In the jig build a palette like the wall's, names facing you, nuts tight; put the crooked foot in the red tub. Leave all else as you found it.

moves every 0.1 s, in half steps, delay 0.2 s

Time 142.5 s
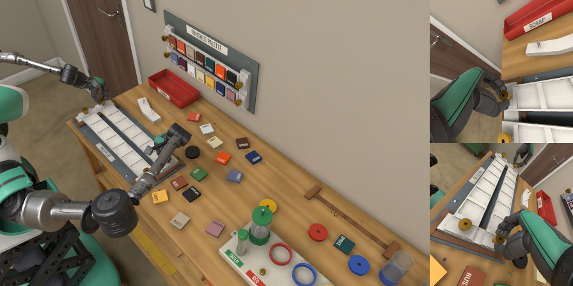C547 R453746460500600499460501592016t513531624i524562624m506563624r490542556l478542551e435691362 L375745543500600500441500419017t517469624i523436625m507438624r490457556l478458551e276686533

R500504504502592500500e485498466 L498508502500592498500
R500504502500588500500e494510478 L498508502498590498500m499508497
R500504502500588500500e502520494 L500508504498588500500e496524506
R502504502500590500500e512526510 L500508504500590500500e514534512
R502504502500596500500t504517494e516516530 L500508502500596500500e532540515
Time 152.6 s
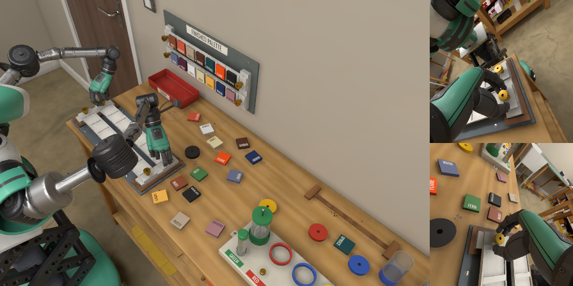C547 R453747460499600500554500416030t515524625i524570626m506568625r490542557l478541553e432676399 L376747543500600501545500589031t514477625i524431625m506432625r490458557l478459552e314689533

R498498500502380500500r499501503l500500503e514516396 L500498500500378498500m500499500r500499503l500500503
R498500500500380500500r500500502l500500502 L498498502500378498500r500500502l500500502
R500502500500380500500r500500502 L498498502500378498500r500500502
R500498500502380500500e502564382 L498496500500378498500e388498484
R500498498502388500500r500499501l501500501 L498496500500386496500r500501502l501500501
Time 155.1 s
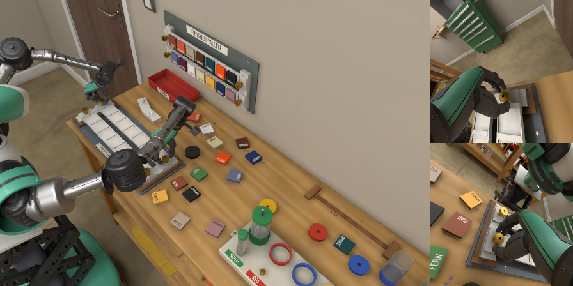C547 R453747460499600501428500431025t515527625i524566626m507567625r490540566l479539559e434689407 L375746543500600500597500474024t515474625i524434625m506436625r490460566l479461560e320679527

R502500498t501511497i499495498m499496498r500500499l500500499 Lt502478493i499509497m499509496r500500497l501500497
R500500500500534498500t502522492i499491496m499492496r500500497l500500497 L498500500500534500500t503471489i498512496m499512495e486484498
R498500500500580498500t503525491i498489496m500490496 L496500502500580500500t503475490m500508496r500500497l501499497
R498498498500612498500t503522492i498488496m500493497r500500497e519506440 L494498502500612500500t503474491i498512496m500509497r500500497l501499497
R498498498500622500500t504523492i498487496m500491497r500500497l501501498 L494498502500622500500t503475491r500500497
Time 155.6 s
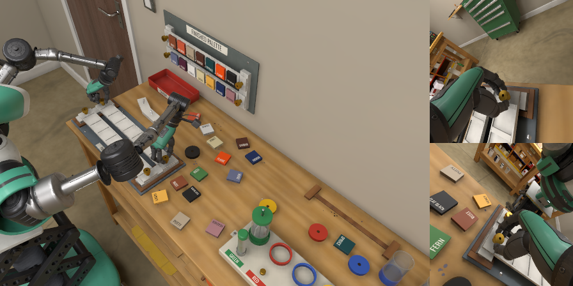C547 R453747460500600500423500436017t514531624i524563625m506562624r490540564l479540557e435689405 L375746543500600500595500467016t515470624i523437625m505440623r490460563l479461557e318677527

R496496498500622500500t505522492i498488496m500492497l501501498e522518392 L496500502500624500500t502476491m500508497r500500497l500500498
R496496500500622502500t505521493i498489497r500500497l500501498 L496500502500622500500t502478493i499510497m500506498r500500497l500500498e398510524
R498496500500624500500t505520493i498491497m500494497l500500498 L496500502500622500500t501481493i499509497m500504498l500500498e384536528
R496496500500624500500t505518494m500495498r500501497l500500498 L496502502500624500500t501483495i499508498r500499498l500499498
R496498500502624500500t505516495i498492497l500500498 L498502502500624500500t500485496i499508498m500503499
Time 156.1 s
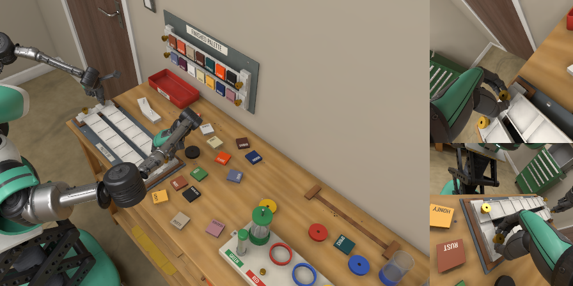C547 R453747460500600499406500534016t513530624i524562625m506562624r490540560l479541554e439691381 L375746543500600500519500402016t516470624i523437625m506440624r491460559l479460553e295677532

R496498500502622500500i499492498l500501498 L498502502500622500500
R496498500502614500500i499493498m500496499r499501499e473492414 L498502502500614498500t499486496r499499499l500499499
R496498500502602500500t505515496l500501499 L498502502500604498500t499487496
R496498502502592500500r500501499 L498502502500594498500t499488496i498508497r499499499
R496498502502588500500r500501499e490498478 L500502500500590498500t499489497r500498499
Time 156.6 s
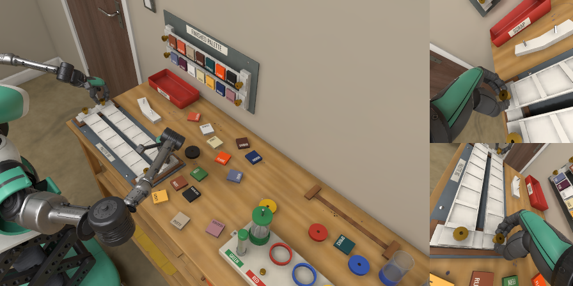C547 R453747460500600499482501598017t513530624i524562625m506562624r490541557l478541552e433690357 L375746543500600500425500434017t516469624i524436625m506439624r490459557l478459551e270690533

R496498502500588498500t505514496e498510486 L500502500498588498500
R496498502500590498500r500501499e508524504 L500502500498590498500t500486496i499509498m500505498e508522510
R496500502500594498500t505513496e514518522 L500502500500594500500t500484495i499510497m500506497e528538514
R496500502500600500500 L500502500500600500500
R498500502500608500500 L500502500498608500500t500485495
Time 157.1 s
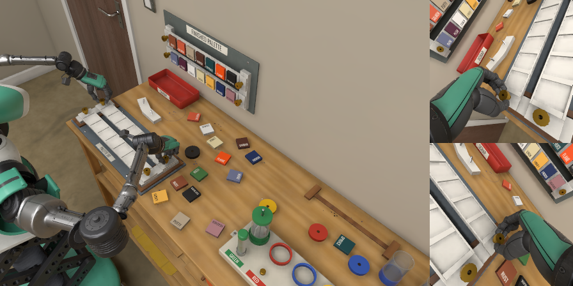C547 R453747460500600499557501582017t514530624i524562625m506562624r490543556l478542551e433692356 L375746543500600500400500506017t515469624i524436625m506439624r490457556l478458551e270696534

R498498502500616498500t505514496m499495498 L500500500498618498500
R498500502498620498500t505515496 L500502498498622498500e606504514
R498500502498622498500i498492498e504460622 L500502498500622500500t501484495i498510497m500507498
R498500502498622498500m500495498 L500500498500622500500
R500500500498624500500e494490610 L500502496500622500500e618492488
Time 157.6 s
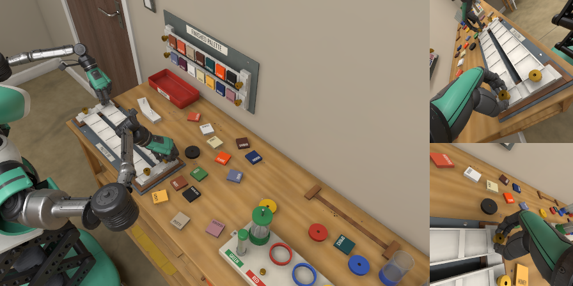C547 R453747460499600500600501498017t514530624i524562625m505562624r490543556l478542551e437684379 L376746543500600500451500587017t514469624i524437625m506438624r490457556l478458551e292699538

R500500500498622500500e482480604 L500500498500622502500t502484495m500507497
R498500500498622500500e473474592 L498500498502620502500e594480475
R498500500498620498500t504513496m500496499e473480580 L498500498502618500500e574454469
R500500500498614500500e481498562 L498500498502614500500i499508497m500505498e557432465
R500500500500584500500t503513496m500497499e489504538 L498498500504584502500
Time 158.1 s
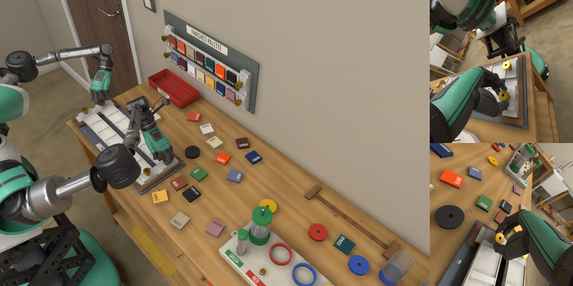C547 R453747460500600500546500411017t516530624i524563626m506562624r490543556l478542551e432680403 L376747543501600499552500585017t514470624i523437625m506440624r490457556l478458551e317694533

R500500498500542500500t502512496 L498500500502542502500
Ri499492497
Lt501482494i498510497
Rt502514497 Lt501483495i498509498
R498498500500498500500t501507498i499497499m500499499 L498500500502498500500t500492498i499504499m500503499
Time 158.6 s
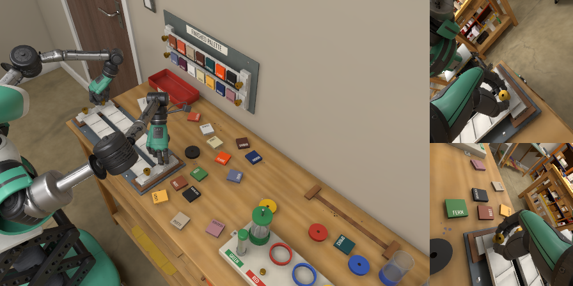C547 R453747460500600500499500400017t515530624i524562625m506561624r490543556l478542551e431680408 L376747543500600499586500551017t515470624i524437624m506439624r490457556l478458551e322688529

R498498498t501500500i500500501m500501500 Lt500501500i501500500m500501500
R498498498500498500500t500499500i500501500 L500500500500498498500t500501500i500499500m500499500
R498498498500498500500t500499500i500501500m500502500 Lt500501500i500498500m500498500
R500500500500470500500t500499500i500502500m500503501 L500500502500470500500t500502500i500498500m500497500e494502502
R502500500500426500500t500497499i500504500m500504500 L500498502500426500500t500503500i500497500m500496500
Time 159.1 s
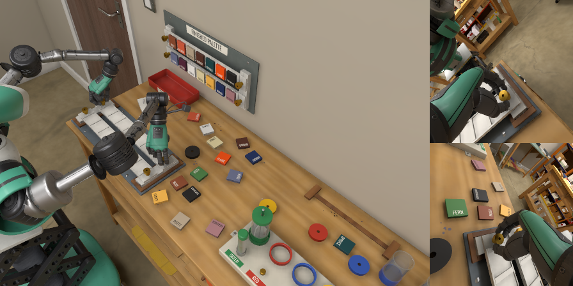C547 R453747460500600500501500400021t515527624i524564625m506562624r490543556l478542551e431680408 L376747543501600500586499552020t515472624i524435625m506438624r490457556l478458551e321688530

R500498500502394500500t500494500i500507500m500507501r500499502l500500502e501468454 L500496502500392500500t500506500i500494500m500493501r500500503l501502502e458504519
R498498500502382500500t500495500r500498506l501498505 L498496502500382500500m500493501r500501504l500502505
R498498500500380500500m500505501r500499504l500499503e505474424 L498498500500380500500r500504505l501502505
R500498500500378500500r500499507l501498505 L498500500500378500500r500502505l500501503e390520528
R500498500500378500500m501501500l500499504e516516394 L498498500498378498500m501499500r500500504l500500502
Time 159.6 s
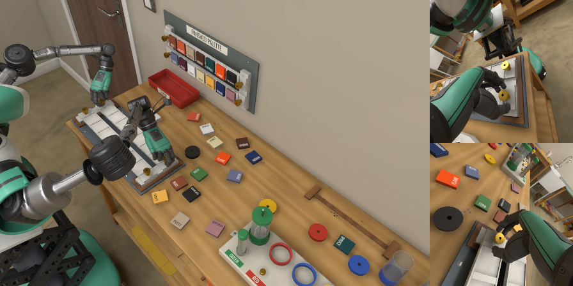C547 R453747460500600500576500435034t515522624i524571625m506570625r490541560l478540555e432674395 L376746543500600501517499599034t515478624i524429625m506429625r490459560l479461555e310689534

R498500500502380500500e520546382 L498498502500378498500r500499503l500500502
R498500498502380500500r500500502l500500502e514564376 L498498502500378498500r500500502
R500498498502380500500 L498498500500378498500r500500502l501500502
R502500498502388500500 L498498498500384498500
R502498500502398500500e489544424 L498496498500396498500r500500501
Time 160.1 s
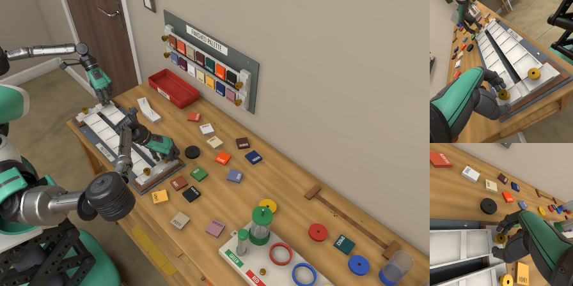C547 R453747460500600499593501537035t515521624i524571625m507571625r490540566l478539559e435684367 L375747544499600500421499562035t515478624i524429625m507429625r490459565l479461558e280691536

R502500498502406500500 L498498500502404498500l500500501
R502500498502410502500 L498498498502410498500
R502502498502412502500 L500500496500412498500e476510494
R504500500502414502500 L500500498500414500500e494526504
R504500500500412502500 L500502500500410500500e510530512
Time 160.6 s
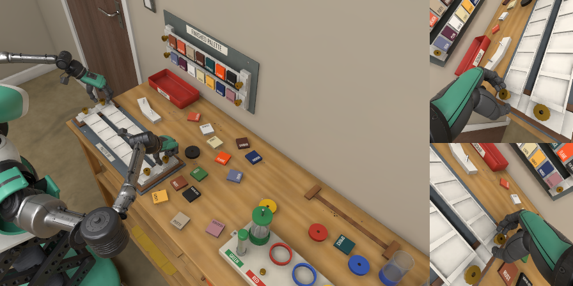C547 R452747460501600499534500594035t515521624i524571625m507571625r490540566l478539559e433693354 L375746543500600500402500482035t515478624i524429625m507428625r490459566l479461560e267691532

R502498502500408502500 L500500502500406500500
R500498500500400502500 L500498500500398500500
R500502500500390500500 L500498498502390502500
R502500500502382500500e526502596 L500500498502382502500
R502500502502378502500 L500500500500378502500e620460502
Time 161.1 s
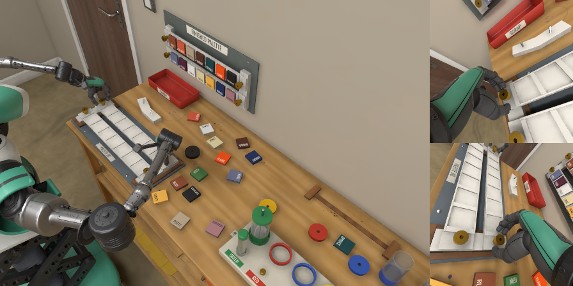C547 R453747460500600499452501588035t515521624i524571625m507571625r490540566l478539559e437695364 L375746543501600500450500414035t515478624i524429625m507428625r490459566l479461560e277691535

R500500502500378500500 L500500500500376502500e618462494
R498502500500378500500 L500498498500378502500
R500502498500378498500e494500616 L498500496500378504500e608478476
R502500498498378498500i500499500 L500498496500378504500e600466468
R502498498498380498500t500506500i500495500m500494500e479484592 L500496498500378502500t500494500i500505500m500506500e587464465
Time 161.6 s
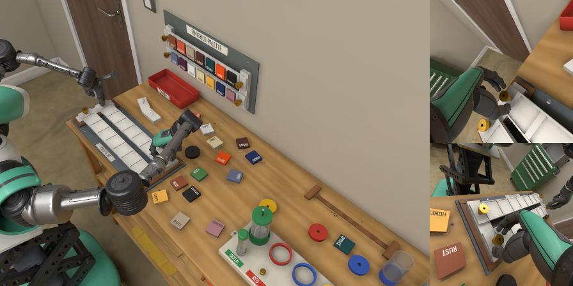C547 R453747460499600501400500499035t515521624i524571625m507571625r490540566l478539559e439696392 L375747543501600500552499414035t515478624i524429625m507428625r490459566l479461560e305684534

R500500498498382498500t500511500m500490500e471460578 L500496498500382502500t500492500i500507500m500507500e571476463
R500500500498408498500i500495500m500495500e473452552 L500498498500408500500t501488497i499505499m499505498r500500499l500500499e550488475
R502496498498452496500t500501500i500495500m500496500 L502496500500452500500t501501500i500502500m500502500r500501500l501500500
R500498496498486498500t500506498i499496499m499498499r500500499 Lt501499499l501500500
Rt501515495i498493498m499493497r500500497l501500497 Lt503485497i499506499m500506499r500500499l500500499
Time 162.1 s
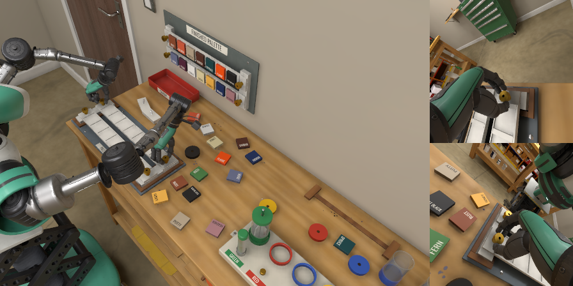C547 R453747460499600501433500425021t516529625i524565626m507564625r490540566l478539559e434688407 L375746542500600500598500482022t514472624i523435625m506435624r490460565l479461559e320679527

R500500500498526498500t502522493i498492497m499491496 L498498498500528500500t503470490i498513496m499513495r500500497l500500497
R500498500500570498500t502521493i499492497r500500497e510502476 L496500500500572500500t504465485i498516494m499515493
R498498498500606500500t502521492i499491496r500500497l501500498 L494500500500606500500t504468486m499512494r500500497l501499497
R498498498500620500500t502521492i499490496m500491496l500500498 L494500502500620500500i498515495m500512495r500500497
R498498500500622500500i498491497r500500497l500500498 L494500502500624500500t503471488i497513496m500511496r500500497l501499498
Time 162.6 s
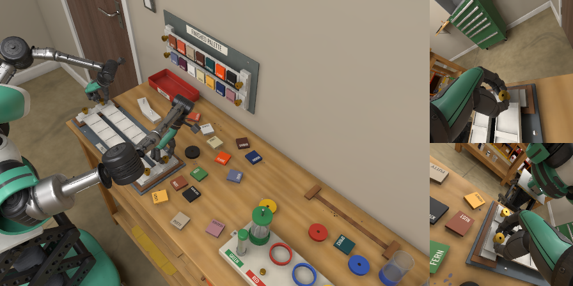C547 R453747460500600500409500458017t515531624i524563624m506562624r490540562l479539556e436689403 L375746543501600500583500444016t515469624i524438624m506439623r490460563l479461556e315676528

R496496500500622500500l500500498e516514384 L494500502500624500500t502473489i497512496m500509496r500500497l500500498
R496496500500622500500r499500497l500501498 L494502502500624500500t502477492i498510497m499508497l500500498e388524524
R496496500500622500500 L496502504500624500500t501480494i499509498m500506498r500499497l500500498
R496496500502622500500 L496502504500624500500t500483495i499507498m500505498l500499498
R496498500502622500500r500501499l500501498 L496502502500624500500t500485496m500504499
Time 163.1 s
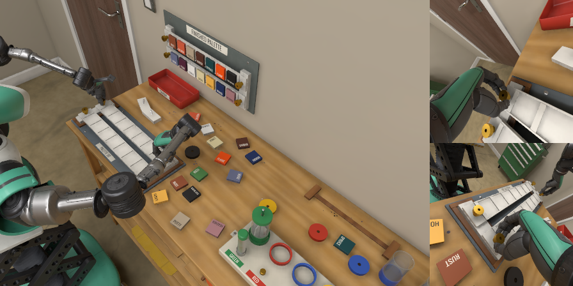C547 R453747460500600499426501568017t515531623i523563624m506562624r490540558l478540553e438691376 L375746543500600499480499402017t516470624i524437625m506439624r491459558l479460553e290679533

R496496502502616500500e473490412 L498502502502616498500t499487496i499505498m500503499r499499499l500499499
R496496502502604498500t503520493r500501499 L498502502500606498500t499488496i499506498m500503499
R496498502502594498500 L498502502500596498500i499507498r499499499l500499499
R496498502500588500500r500501499l500501500e488496472 L498502502500592498500t499486496i499509498m500506498r500499499
R496498502500586500500e498512488 L500502502500588498500t500483494i499510497m500507497r500498499
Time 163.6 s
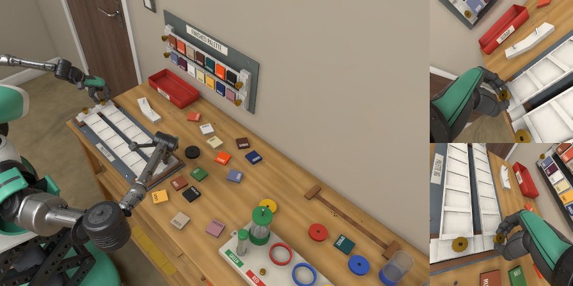C547 R453747460500600499503501600017t514531623i523563624m506562624r490541557l478541551e433689356 L375746543499600500413499451017t516469624i523436625m506438625r490458557l478459551e269691533

R496498502500588498500e506522502 L500502502500588498500t500482494m500508497e504524508
R498498502500594498500e514520520 L500502502500594498500e522538512
R498498502500598498500 L500502502500600498500m500507497
R498498504500606498500 L500502502500608498500t501483494
R498498502498614498500 L502502500500616498500
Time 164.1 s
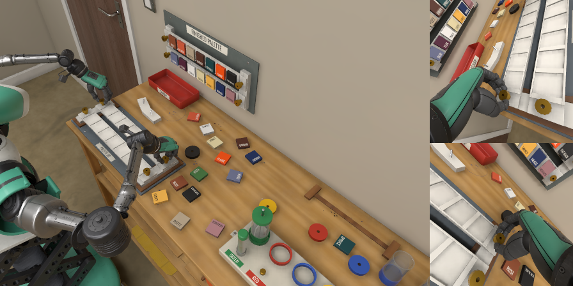C547 R453747460499600500574501567017t514531623i523563624m506562624r490542556l478542551e434692358 L375746543499600500404499528016t515469624i524437625m506438624r490457556l478458551e272698535

R498498502498620498500 L502502498500622500500
R500500502498622498500e506462620 L502502498500624500500e616502508
R500498502498622498500 L500502498500624500500
R500498500498622498500e492480612 L500502496500624500500e616488488
R498500500498622500500e482476606 L500502496500622502500
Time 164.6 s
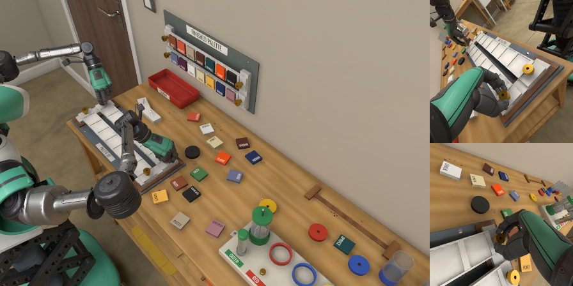C547 R453747460499600501595501470017t515531623i523563624m506562624r490542556l478542551e437684383 L376746543501600501476499597017t515469624i524437625m507438624r490457556l478458551e297699538

R498500500498622500500e475474594 L500500496500622502500t502481494
R498500500498618500500e473480580 L500500496500620502500e582466469
R498500498498612500500e479494564 L500500496502616502500e565440465
R498498498498590500500e483496546 L498498498502594502500e542440469
R498500498500550502500 L498500498500552502500
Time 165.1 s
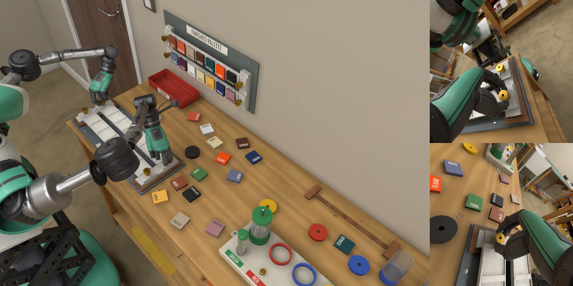C547 R453747460500600500521500402017t515531623i523563624m506562624r490542556l478542551e432680405 L376747543501600500572499569017t515469624i524437625m507438624r490457556l478458551e319691531

L498500500
Lt501483495i498508498m499506498
Lt502482494i498509497
Rt500511496i500495498m500495498r500501500 Lt501490497i499505499m500504499
R498498498500498500500t500501500i500499500m500499500r500500499 L500500500500498500500t500499500i500501500m501500500
Rt500499500i500501500m500501500r500499500 L500500500500496498500t500501500i500499500m501499500
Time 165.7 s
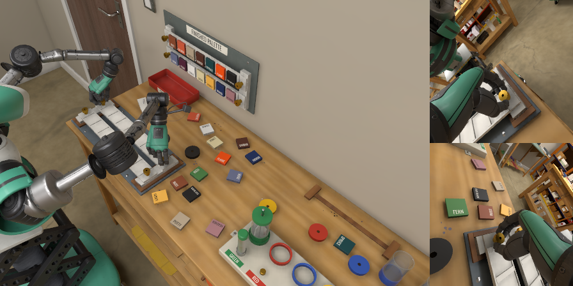C547 R453747460500600500500500400017t516531623i523563624m506562624r490542556l478542551e431680408 L376747543500600500586500551017t515470624i524437625m506438624r490457556l478458551e322688529

R498498500500498500500t500499500i499502500m500502500r500499500 Lt500501500i500499500m500498500
R498498500500478500500t500499500i500503500m500503500 L500500500500478500500t500502500i500498500m500498500
R500498500500434500500t500498500i500503500m500503500e498476480 L500500500500436500500t500502500i500497500m500498500e484506510
R502496500500398498500t499494500i500506500m500506500r500500503l500499501 L500498500500400500500t501506500i500493500m500494500r500501502l500501501
R500496500500384498500i500504501m500506501r500499503l501498505 L498496502500384500500i500494500m500494500r500502506l501502505e436500521
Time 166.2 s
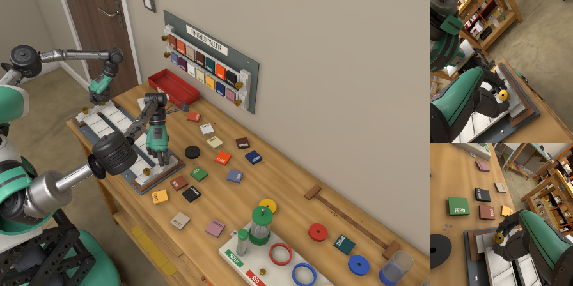C547 R453747460499600500520500402023t516528624i523567625m506565624r490541556l478542551e431678406 L376747543500600500574500568023t514472624i524434625m507435625r490457556l478458551e321689530

R498498500502380500500r500499507l500499503e505474426 L498498502500380500500i500496500r500501504l500502504
R500498500500380500500i500501501m500503501l501499505 L498498502500378498500m500497500r500503504l501502504e392516530
R500498500500380500500r500499503l500500503e520520394 L498498500500378498500r500502504l501502503
R498498500500380500500r500500502l500500502e526550378 L498498502500378498500
R500498498502380500500r500500502l500500502 L498496502500378498500l500500502e378506500
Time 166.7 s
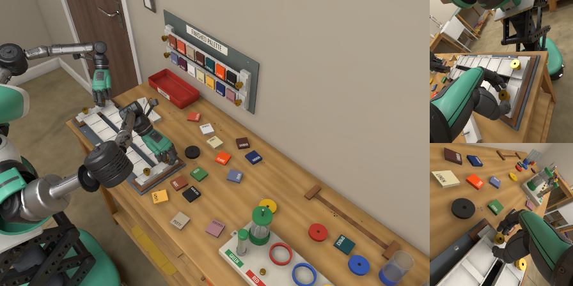C547 R453747460500600500595500469034t515522624i523571626m506571625r490540563l478540557e433674386 L376747543499600501479499598034t515478624i524428625m507428625r490460562l479461556e299691536

R500500498502380500500 L498498500500378498500r500500502
R500500498502384500500r500500502 L498498500500382496500
R500498500502394500500l501499501 L498498500500394496500r500499501l500499501e420490479
R502500500502404500500 L498498498500402498500r500499501
R504500500502410502500 L498496498500408498500e458492485
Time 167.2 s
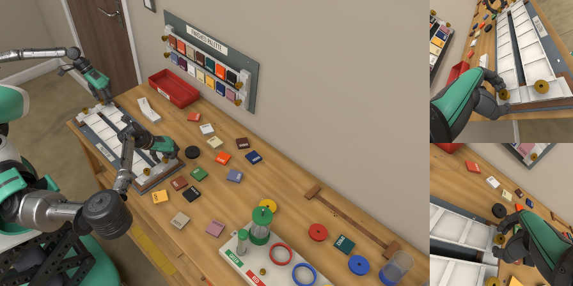C547 R452747460500600499575500566035t515522624i523572626m506572625r490540566l478540559e434688359 L375747544499600500405499532035t515478624i524428625m507428625r490460565l479461559e273691534

R502502498500414502500 L498500498500412500500e474514494
R502500500500414502500 L500500498500414500500e490522502
R502498500502412502500 L500500500500410500500e508526510
R504498500502408502500 L500498500502408500500
R502500498500402500500 L500500500502402500500
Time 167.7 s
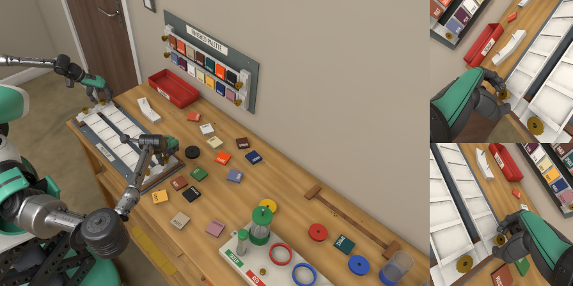C547 R453747460500600499507501600035t515522624i523572626m506572625r490540566l479539560e433693355 L375746543500600500411500455035t515478624i524428625m507428625r490460566l478461559e268693533

R500500500500390500500 L500498498500390500500
R500500502502382500500 L500500500500382502500
R500500502502378502500e522504606 L500500500500378502500e616464506
R500500500500378502500 L500498498502378502500e620464496
R500500500500378500500 L498498498502378502500e618472488
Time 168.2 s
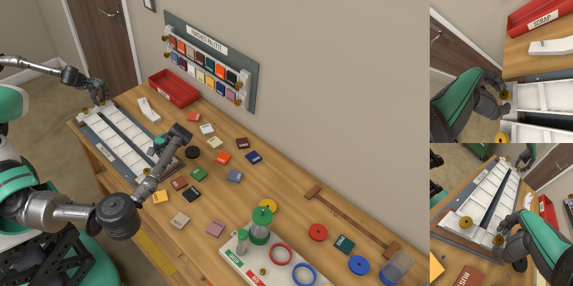C547 R453747460500600500422500563035t515522624i523572626m506572625r490540566l479539560e439695373 L375746543501600499486500401035t515478624i524428625m507428625r490460566l478461559e287688536

R500502500500378498500 L500500498500378504500e612476480
R502500500500378498500 L500498496498378502500e602468470
R500500498498380498500t500504501i501494500m500495500e482492596 L500500496498378502500t500496500i500505500m500504500e591468463
R500500498498382498500t500509501m500490500e473464580 L502496498500380502500t500490500i500510500m500509500e577476463
R502498498498400496500t500510500i500493499m500490500e471448558 L502496498500400502500t500490500i500510500m500511500e554488471
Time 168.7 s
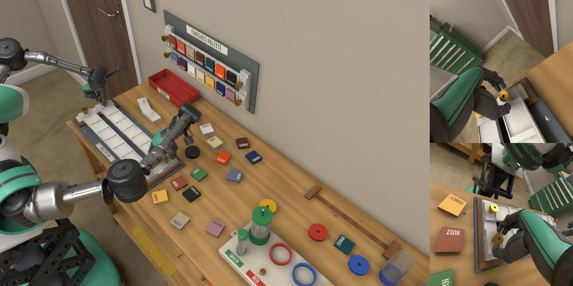C547 R453747460499600502408500462033t515523624i523570626m506571625r490540566l479539560e437695400 L375747543501600500580499440033t515477624i524429625m507429625r490460566l478461559e313680530

R502496498498442496500t500505500i500493500m500495500 L500496500500444500500t500494499i499502499m500502499r500500499
Rt500503499i499497499m500499499 Lt502484495i499504498m499503498r500500497l501500498
R500498498498498498500t501515495i499492498m500494497r500501498l500500498 L498498500500498500500t505471488i498511495m499508495
R502498500498518498500t502525490i498489495m500490495r500500497 L498498500500518500500t506467485i498513495m499511495r500500497l501500497
R500498500498564498500t502520493i499491497m500492497l501500497e508506478 L494498502500564500500t506466485i497517494m500512495r500500497
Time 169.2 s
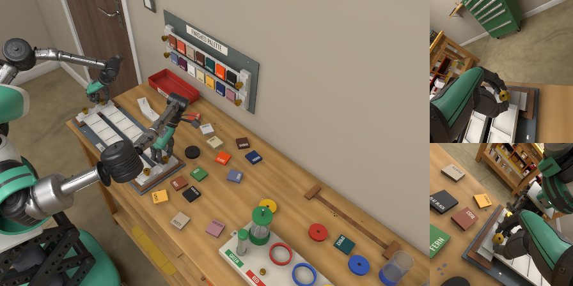C547 R453747460499600500434500425018t515529624i524564625m506562625r490540566l479539559e434688407 L376747542500600500598500482016t513469623i524437624m506439623r490460564l479461558e321679527

R498498498500606500500t503521492i498489496m500491496r500500497e515502448 L492498504500608500500i497518494m500511496r500500497l500500498
R498496496500626500500t504524491i498486496m499489495r500500497l501500497 L494498504500626500500r500500497l500500498
R498496498500630500500t505526490r500500497 L496498504500630500500t506468486i498516494m499509496r500500497l500499498
R498496500500630500500i498488496r500500497l500500498e520522378 L496498504500630500500t506470488i499515495m499508497l500499498
R496496500500630500500t506525491m500491496r500500497l500500498 L496500504500630500500t505472489i499514495m500506497r500499497l500499498e380530528
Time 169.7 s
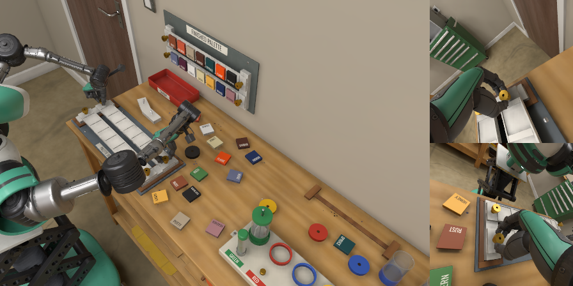C547 R453747460501600500400501498016t513531624i524563625m505561624r491540561l480539555e438689394 L375747543500600500553500415015t513469624i523438625m506441623r490460559l479460554e307675529

R496496500502630500500t506523491i497489496m501493497l500500498 L496500502500630500500t505474490i499513496m500505498l500499498
R496496500502626500500t506522492i498490496r499501498l500501498 L498500504500628498500t504476491i498512496m500504498
R496496500502620502500t505521493i498490497m500494498e474494396 L498500502500622498500t504478492m500504499r499499499l500499499
R496496500502614502500i498491497r500501499 L500500502502616498500t504479493i497511496m500503499
R494496502502602500500r500501499l500501499 L500500502502604498500t504480493r500498499
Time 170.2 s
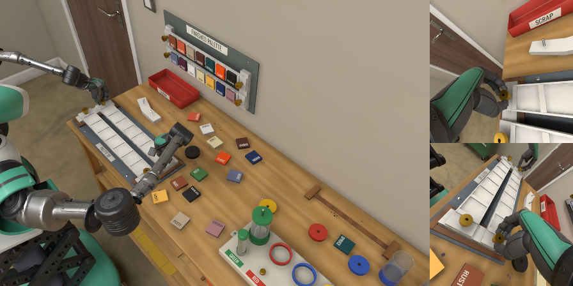C547 R453747460501600499453501588016t514531624i524563625m506561624r490540558l479540552e436691364 L375747543499600499449499414015t513469623i524437625m506441623r490459557l478459551e278685533

R494496502502592500500t505520493m500494497 L500500500500594498500
R494498502502588500500r500501499e488496474 L500500500500588498500t503480493i498513496m500504498
R494498504502588500500e496506488 L500500500500588498500t503478492i498514495m500506498
R496498504502588500500e506520502 L500500500500588498500t503476491i498515495m500506497
R496498504500590500500t506522492i499489496m500493497r499501499l500501500e514520518 L502500500500590498500e520530514
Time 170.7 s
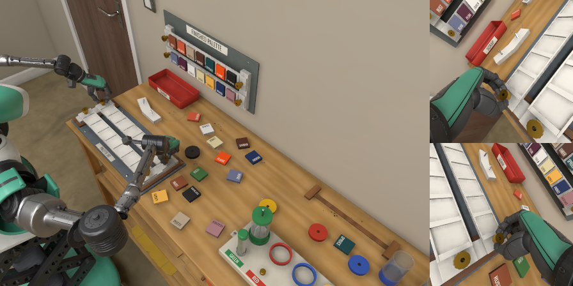C547 R453747460500600499533501594016t514531624i523563625m505561624r490542557l479541551e432690354 L375747543499600500402499480015t514468623i523436625m505440623r490457556l478458551e267693533

R496498504500598500500t506523492 L502500500500598500500m500507497r499500500
R496498504500608498500 L500502498498606500500e562538521
R498498504500616498500t506523491i498488496m500492497r500501500 L502500498498616500500
R498498504500624498500 L500500498498624500500
R500498504500628498500e508470624 L500500496500628500500e620502508
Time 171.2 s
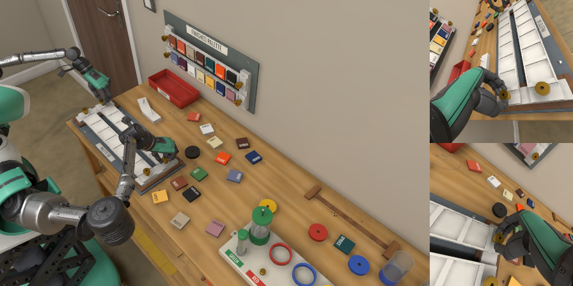C547 R453747460499600500594501534016t514531624i524563625m505561624r490543556l478542551e436688366 L376747544500600500422500563015t513468623i523436625m505440623r490457556l478458551e280700537

R500498502500626498500e500476618 L500500496500624500500
R498498500498588498500 L498500496500588500500t502477491m501505498
R498498498498542500500t509523492i498491497m500489496 Lt499477491m501503498
L494498496502510502500
Lt495478491m500501499
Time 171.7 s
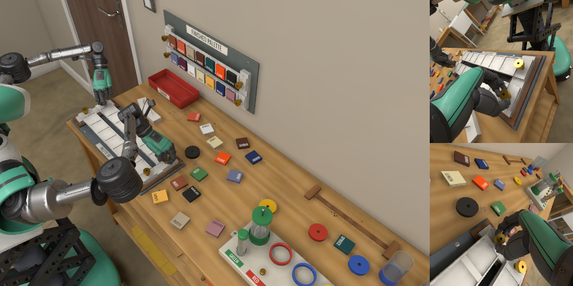C547 R453747460500600500589500454016t511531623i524561624m506563625r490543556l478542551e437684389 L377747543501600499494501600014t519468624i523435625m506443622r490457556l478458551e303701537

hold
Rt511521492i498492497 Lt494478491
hold
Rt512521493 Lt494477491i498516494m501502499
R500498496
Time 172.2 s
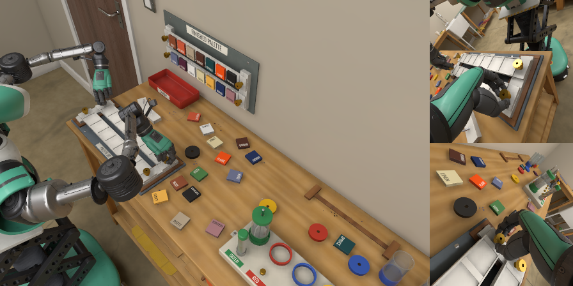C547 R453747460500600500588500453016t512531623i524561625m506563625r490543556l478542551e436684389 L376747543500600499495501600015t518469623i523435625m505442623r490457556l478458551e303701537

hold
hold
Lt494476491m501503499
hold
R500498496500514498500 L494498498502514500500
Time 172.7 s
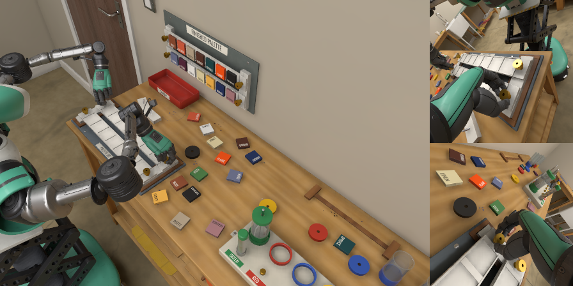C547 R453747460499600500588500453016t514531624i524561624m506563625r490543556l478542551e436684388 L376747543500600499495501600015t517469624i523436625m505442623r490457556l478458551e303701537

R500498496500544500500e495494534 L494498498502544500500i498518494m500505499
R498500498500558500500e489484548 L494498500502558500500t507483495
R500500498500542500500t510522492m500492496 L492498502504540502500t512486496i498512497m500504499
R500498500 Lt512491498m500502499
Rm500495497 Lt511494499i499508498m500501500
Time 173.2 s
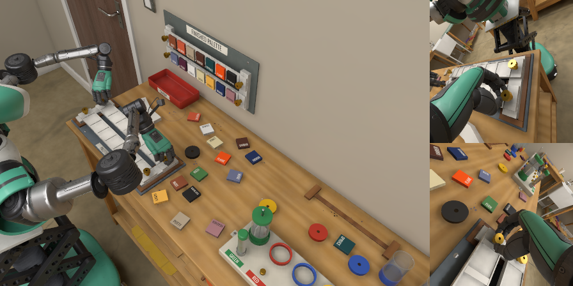C547 R453747459499600500572500430016t514530624i524562625m506560624r490543556l478542551e435682395 L377747542501600499524501597000t505458620i524439625m506446623r490457556l478458551e310700536

Lt511498501i500506499m500498501
Rt507513496i498494498m500496498 L492500506t510499501
R500498496t501502500i500499500m500499500 L496500502502500500500t509505502i499500499m500493501r500502502l501501502
R498498494500500500500t500499500i500501500m500501500 L498500500500500500500t507514503i500492500m500486502r500502506l501501503
Rt500499500i500502500 Lt507518503i500489500m500485502l501502505
Rt500499500i500502500m500503500 L496500504502498500500t508517502i500490500m500489501r500501504
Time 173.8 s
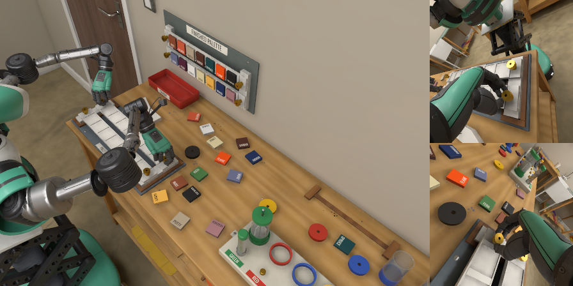C547 R453747459499600500571500429018t514528624i524563625m506560624r490543556l478542551e435682394 L377746541501600499526501597008t507462622i524438625m506441624r490458557l478459552e311700535

Rt500498500i500502500m500503500 Lt507511500r500500502
R500490500t501493500i500508500m500509501r500499502l500499502 L502488500502498500500t502501500i499500500m501500500r500500502l500500502
R504472498500498500500i500508500m500509501r500497504l500499503 L508466496502494500500t500499500i500499500m500499500r500500502l500500502
R516458494500490500500t501498500i499504500m500505501r500497505l501498505 L524454484502484500500t499502500i500496500m500496500r500500502
R544464479500474500500t501496500i499505500m500506500r500499506l500499503e499486456 L555466459500464500500t499504500i500495500m500495500r500500502l500500502e518482494
